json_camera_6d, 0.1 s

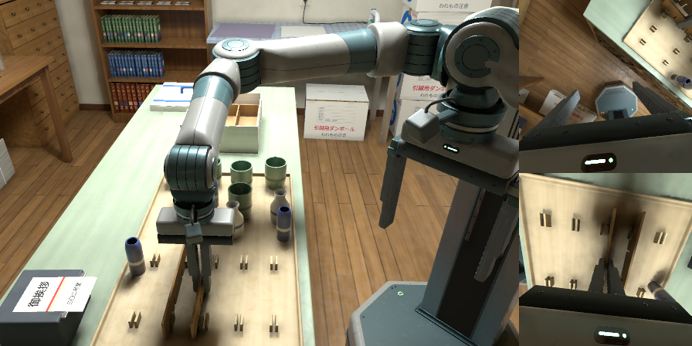R -110 212 801, 0 85 53, -100 -2 2, 8. L 233 92 563, 0 85 53, -68 -39 62, 128. Base. Camera 632, 0 -85 -53
{"right": {"position": [-0.110, 0.212, 0.801], "rotation": [-0.031, 0.525, -0.850, -1.000, -0.020, 0.024], "gripper": 0.008}, "left": {"position": [0.233, 0.092, 0.563], "rotation": [-0.733, 0.359, -0.577, -0.680, -0.388, 0.622], "gripper": 0.128}, "base": [0.000, 0.000, 0.000]}

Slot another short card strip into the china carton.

{"right": {"position": [-0.109, 0.212, 0.801], "rotation": [-0.031, 0.525, -0.851, -1.000, -0.020, 0.024], "gripper": 0.000}, "left": {"position": [0.233, 0.092, 0.563], "rotation": [-0.733, 0.358, -0.578, -0.680, -0.389, 0.622], "gripper": 0.128}, "base": [0.000, 0.000, 0.001]}
